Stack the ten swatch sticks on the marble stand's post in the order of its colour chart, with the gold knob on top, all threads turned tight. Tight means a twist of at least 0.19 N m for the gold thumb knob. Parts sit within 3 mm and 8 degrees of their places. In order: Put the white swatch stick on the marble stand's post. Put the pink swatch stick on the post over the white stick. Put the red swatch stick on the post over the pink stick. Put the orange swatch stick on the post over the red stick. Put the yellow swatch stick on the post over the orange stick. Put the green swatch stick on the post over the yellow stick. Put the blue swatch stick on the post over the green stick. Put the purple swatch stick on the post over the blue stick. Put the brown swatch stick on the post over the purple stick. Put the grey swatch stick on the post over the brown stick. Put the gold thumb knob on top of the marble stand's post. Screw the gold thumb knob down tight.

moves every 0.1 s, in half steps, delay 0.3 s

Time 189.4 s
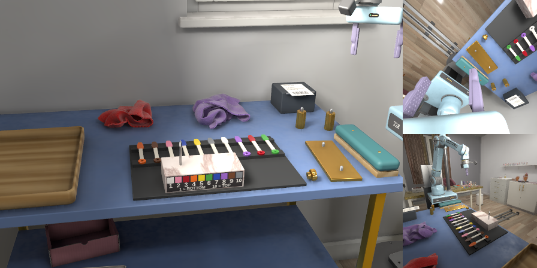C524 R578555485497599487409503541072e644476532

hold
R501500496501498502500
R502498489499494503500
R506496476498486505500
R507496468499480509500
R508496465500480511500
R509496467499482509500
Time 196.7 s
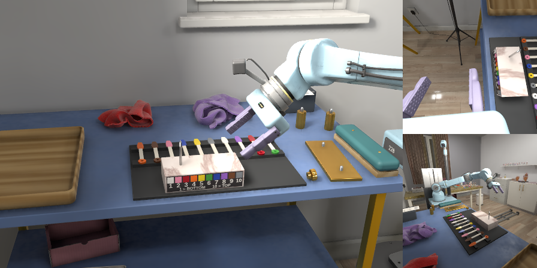C524 R510585449425565490472483594072e628564464

R505544577498472494466
R505550590497468492500e475462530
R505552590499466492500e460474536
R506554592499464492500
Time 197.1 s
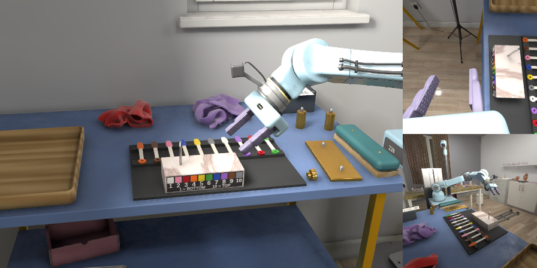C524 R510591459429567480461485591042e628557466

R507552593498466490500
R507552593498466490500
R507552593498466490500
R508550593499466492500e429500567
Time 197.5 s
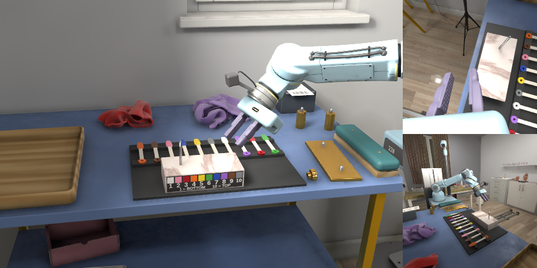C524 R512602478440571463438489578028e618552476

R509552595499466492500e428508571
R508552591498468490500e429514575
R506546587498470490500
R506536568499476492500
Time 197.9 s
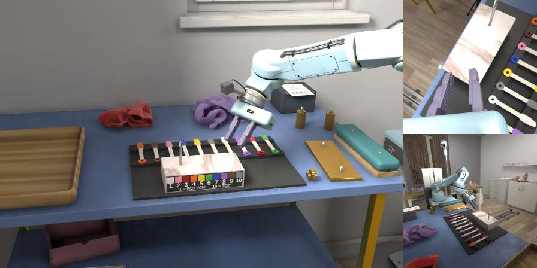C524 R513613499456574449420494560028e602551490

R505524543501484496500
R504514522499492498500
hold
hold
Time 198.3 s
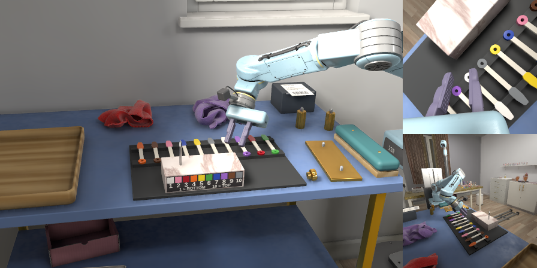C524 R515622515471575441410499543028e592554503

hold
hold
R495508491
R489518483502498499500
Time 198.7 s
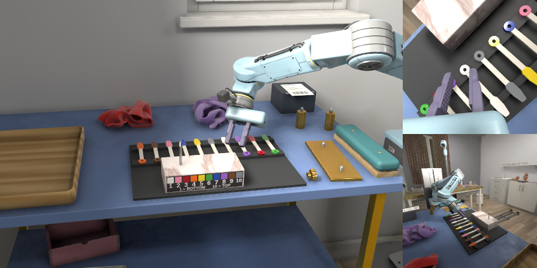C524 R515623517473575440409500541028e591554504

R491526482
R494526489
R500518494
R505510496
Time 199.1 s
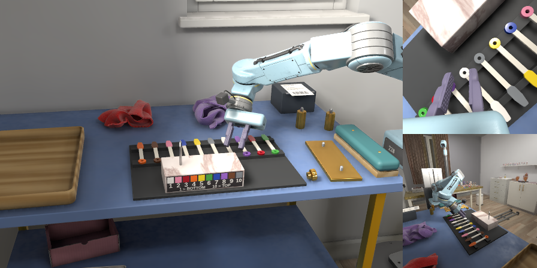C524 R514626514474576440408500540028e590557504

hold
hold
hold
R502502499500500500486
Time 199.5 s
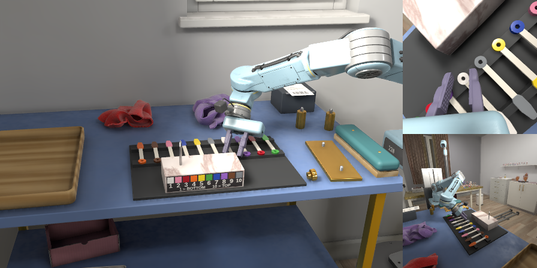C524 R514629513473575440409500540028e590558503

hold
hold
hold
R496502501
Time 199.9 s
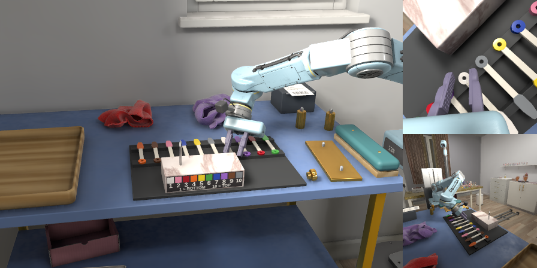C524 R514629513473575440408500540021e590558503

hold
R496502501500500500493
R497502503500500500504
hold
hold
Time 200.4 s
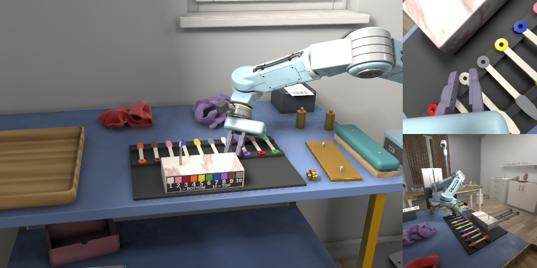C524 R514629513474575440408500540019e590558503

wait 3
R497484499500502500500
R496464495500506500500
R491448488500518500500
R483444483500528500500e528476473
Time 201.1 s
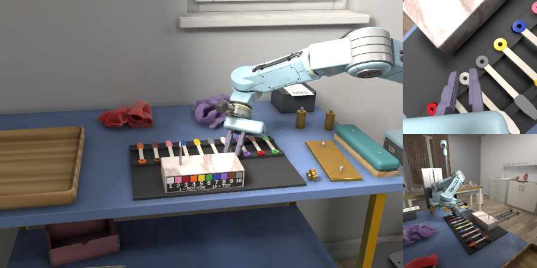C524 R514628513474575440408500540019e590558503

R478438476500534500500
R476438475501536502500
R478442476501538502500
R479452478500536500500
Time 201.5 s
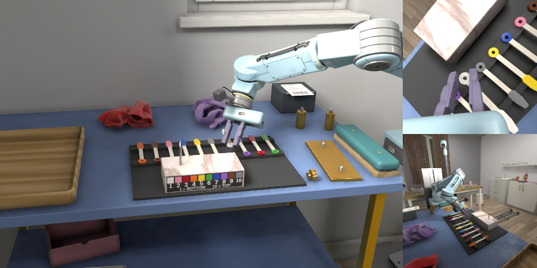C524 R511618510465576444416500554020e596552498

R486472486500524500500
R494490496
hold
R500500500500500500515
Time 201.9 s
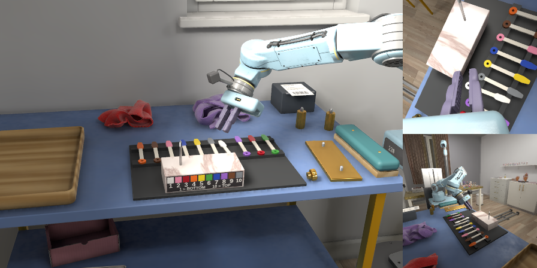C524 R507606505452575456433500574013e602549492

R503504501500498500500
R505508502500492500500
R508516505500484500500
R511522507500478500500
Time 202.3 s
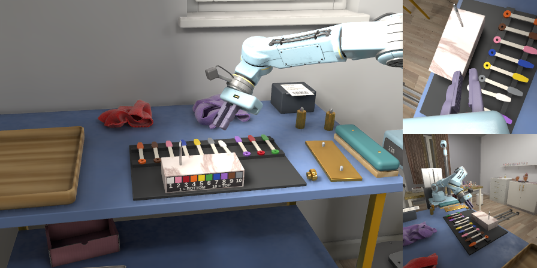C524 R506606505451576457434500575016e602549492

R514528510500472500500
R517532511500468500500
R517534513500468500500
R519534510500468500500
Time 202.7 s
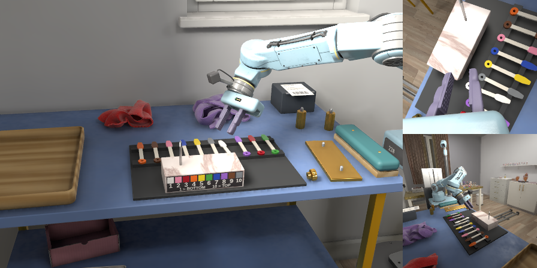C524 R508609506457576451425500566028e599549496

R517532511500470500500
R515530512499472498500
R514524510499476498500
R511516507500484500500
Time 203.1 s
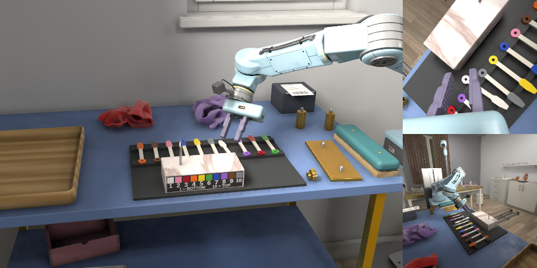C524 R512616509469575442411500546028e594551501

R506510504500490500500
hold
R500500500
hold
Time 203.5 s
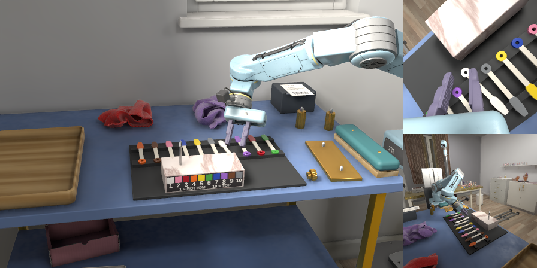C524 R515621511479575438405500532028e591553505

hold
R499508496
R496520489
R494530485500498500500e495528487
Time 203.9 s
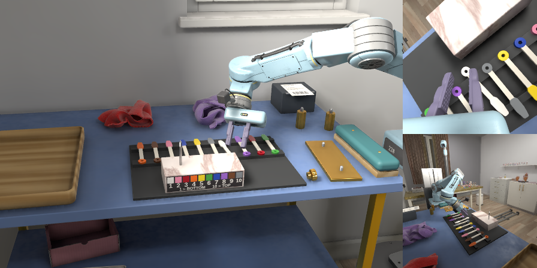C524 R515621511480575437405500531028e591553505

R496534489e494530489
R499526492
R503512497
R506502498
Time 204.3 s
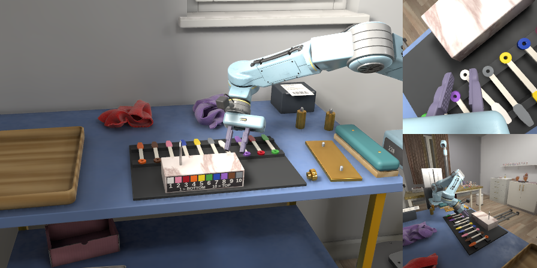C524 R514626508480575437405500530028e590558503

hold
R500500500
R500500500500500500486
hold
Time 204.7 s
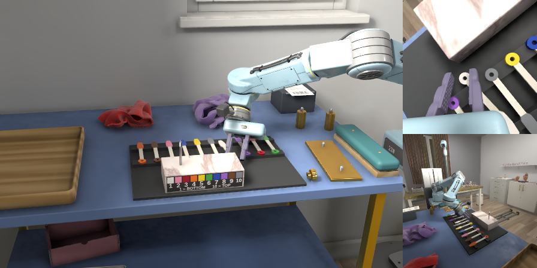C524 R515629508480575437405500530028e590559502

R500500500
hold
hold
R500500500500500500493
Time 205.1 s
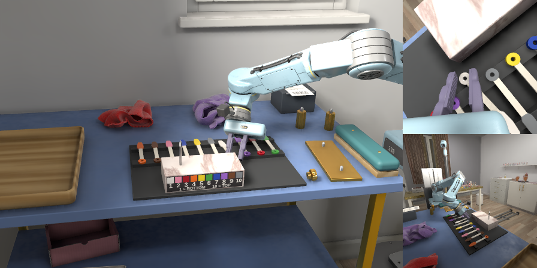C524 R515629508480575437405500530019e590559502

R500500500500500500504
hold
hold
hold
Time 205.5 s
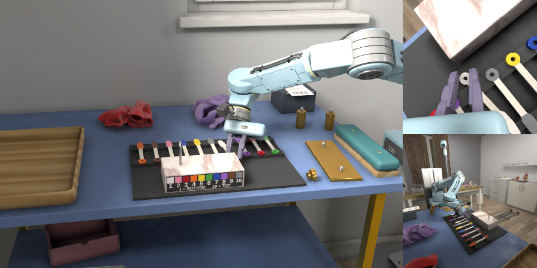C524 R515629508480575437405500530018e590559502

hold
R500482500500502500500
R497464497500506500500
R490452491500516500500
R482450485500526500500
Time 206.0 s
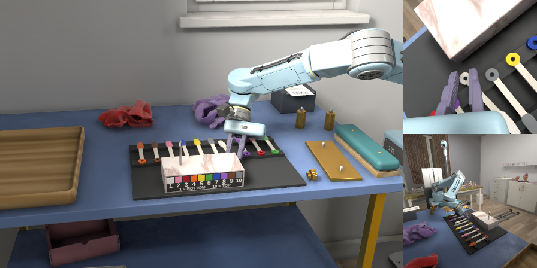C524 R515627508480575437405500531018e591558502

R480442482500534500500
R479442484500536500500
R479444482500536500500
R479450482501536502500
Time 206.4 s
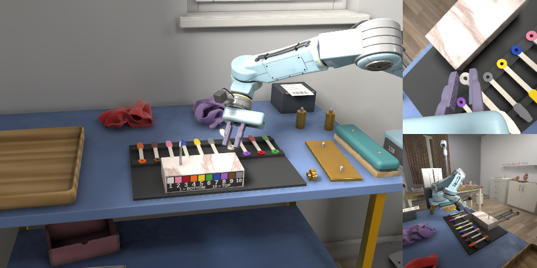C524 R512616505469575442412500547018e596552499

R478456480501536502500e530496466
R479466482500536500500e526504465
R479476482500536500500
R481484483500536500500
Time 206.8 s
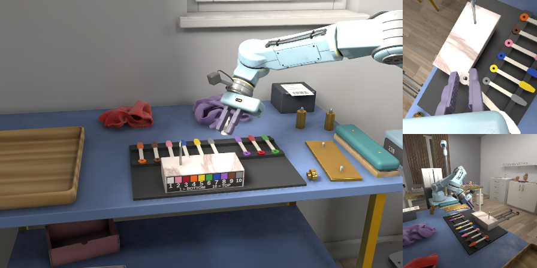C524 R507605501455575452428500569018e602548493

R480492482500536500500
R479498482501536502500
R481500483501536502500
R482500485500536500500
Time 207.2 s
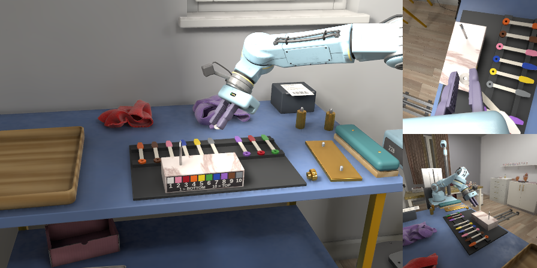C524 R503601497444576466449501586018e606550486

R481500483500536500500
R481500483500536500500
R481500483500536500500e503542480
R482500485501536502500
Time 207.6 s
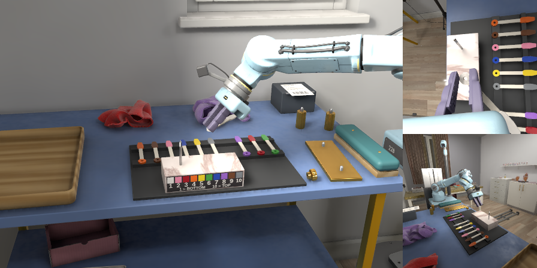C524 R498601494437575482474500596018e609556481

R481502483500536500500
R483500483500536500500
R484500485500536500500
R484500485500536500500
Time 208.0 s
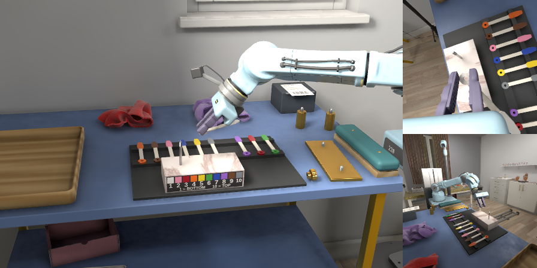C524 R494601490434575500501500600018e608564478

R484500487500536500500
R484502487500534500500
R490500489500526500500
R493500492500516500500
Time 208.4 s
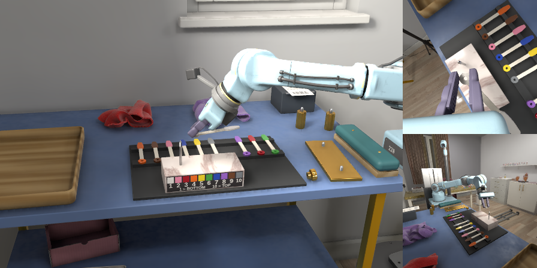C524 R491601487437576518527500596018e604571479

R496498495498508501500
hold
hold
hold
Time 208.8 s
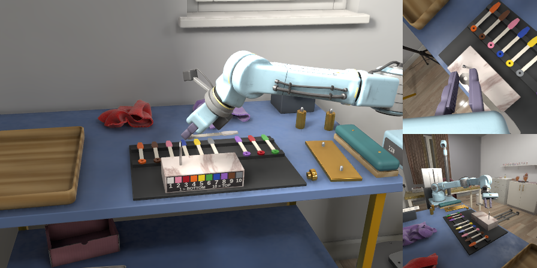C524 R489601485440576526540500592018e600574483

R484498508502504510500
R469498514502506516500
R473502512500504513500
R489504504500502506500
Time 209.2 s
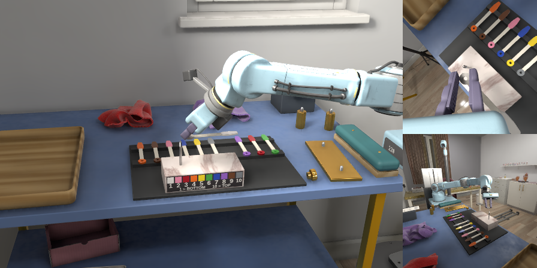C524 R488601486438574527541501591018e599574483

R497506499
R499512498501500502500
R501514502
R504516499
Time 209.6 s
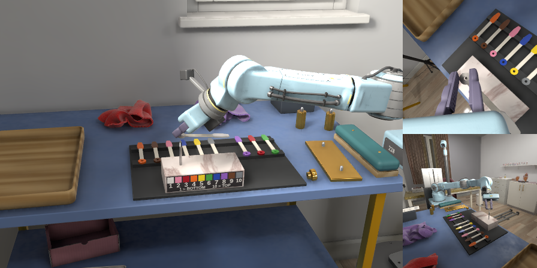C524 R484602487435570529543503590018e597577485

R502526499
R502538499499500498500
R501550502498500490500
R499544503498500488500
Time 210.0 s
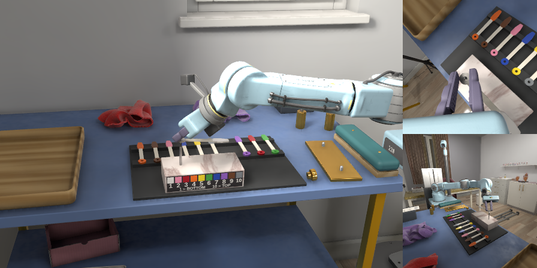C524 R484605487433569529543504590018e598579483

R499542503499500492500
R499542503
R501528502
R501514504
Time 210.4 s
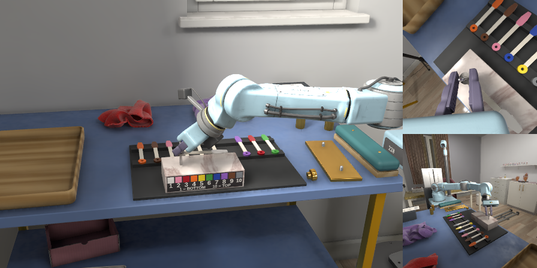C524 R484614487437573528543503590018e597582485

hold
hold
R499502504
hold
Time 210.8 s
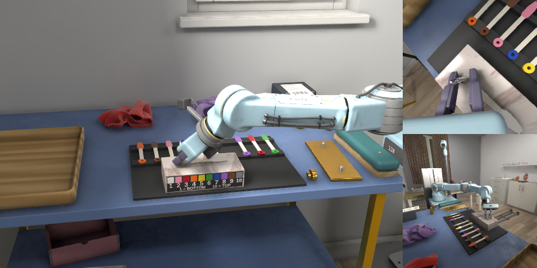C524 R484619487438573528543502590018e597585484

hold
R501500504501504496500
R501500504501506496500
R499500504500506500500
R501500504501502502510
R501498504501500502500
